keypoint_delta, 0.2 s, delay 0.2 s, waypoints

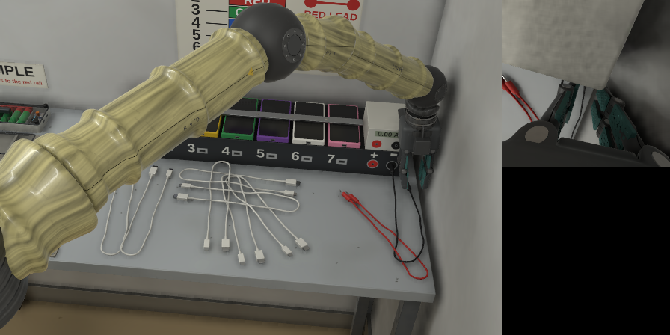R 392 923 1086, 9 100 -4, 99 -9 -5, 31. Base. Camera 974, 2 64 77, 100 -3 0

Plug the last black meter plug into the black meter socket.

R500504500505500500495500500 B500500500
